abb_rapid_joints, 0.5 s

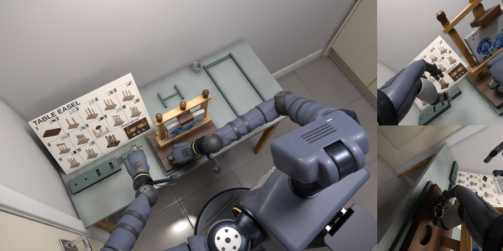R joints 39 20 -84 99 12 -51 8, 439 64 59, 40 -12 -91, 28 96 0, 33, tips 14 21 125, 24 69 126, 7 70 125, -10 43 56, -22 42 51. L joints 81 70 -118 127 -9 -37 93, 485 213 208, 35 -14 -93, -86 35 -37, 38, tips 15 -20 124, 23 -73 126, 6 -73 125, -10 -41 66, -22 -40 59. Torso joints 765. Base. Camera 105 339 1405, 28 -27 -92, -67 -74 1
T_ROB_R: MoveAbsJ [39.3,19.6,-84.1,99.0,11.7,-51.3,8.2], vmax, fine, tool0;
T_ROB_R: g_MoveTo 32.8;
T_ROB_R: Set_thumb [14.4,21.5,124.7];
T_ROB_R: Set_index [23.6,68.9,125.6];
T_ROB_R: Set_middle [6.7,69.7,125.1];
T_ROB_R: Set_ring [-9.9,43.3,56.0];
T_ROB_R: Set_little [-21.9,41.9,51.0];
T_ROB_L: MoveAbsJ [80.7,69.7,-117.8,126.8,-9.0,-37.2,93.1], vmax, fine, tool0;
T_ROB_L: g_MoveTo 38.4;
T_ROB_L: Set_thumb [14.9,-20.0,124.4];
T_ROB_L: Set_index [23.3,-73.3,125.5];
T_ROB_L: Set_middle [6.5,-73.4,125.2];
T_ROB_L: Set_ring [-9.9,-40.6,65.7];
T_ROB_L: Set_little [-21.6,-39.5,59.3];
Set_torso [765.3];
Set_base [0.0,0.0,0.0];

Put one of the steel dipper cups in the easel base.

T_ROB_R: MoveAbsJ [39.3,19.5,-84.1,98.8,11.7,-51.3,8.1], vmax, fine, tool0;
T_ROB_R: g_MoveTo 51.8;
T_ROB_R: Set_thumb [14.5,12.5,124.3];
T_ROB_R: Set_index [23.4,81.5,125.3];
T_ROB_R: Set_middle [6.7,79.4,125.1];
T_ROB_R: Set_ring [-9.9,42.8,59.0];
T_ROB_R: Set_little [-21.9,41.4,53.0];
T_ROB_L: g_MoveTo 38.8;
T_ROB_L: Set_ring [-9.9,-40.8,65.2];
T_ROB_L: Set_little [-21.6,-39.7,58.9];
